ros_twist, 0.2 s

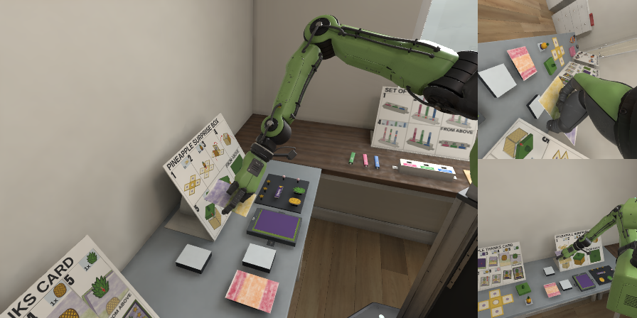R 478 -418 204, 39 -41 -82, 64 77 -8, 37, tips 16 16 124, 20 32 83, 2 105 126, -9 30 78. Camera 745 150 728, -38 -76 -53, -89 45 -2

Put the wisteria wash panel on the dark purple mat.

twist: {linear: {x: -0.165, y: -0.002, z: -0.160}, angular: {x: -0.08, y: 0.17, z: 0.00}}
gripper: {position: 0.022}
thumb: {thumb_x: 0.000, thumb_y: 0.000, thumb_z: 0.000}
index: {index_x: 0.000, index_y: 0.000, index_z: 0.000}
middle: {middle_x: 0.000, middle_y: 0.000, middle_z: 0.000}
ring: {ring_x: 0.000, ring_y: 0.000, ring_z: 0.000}
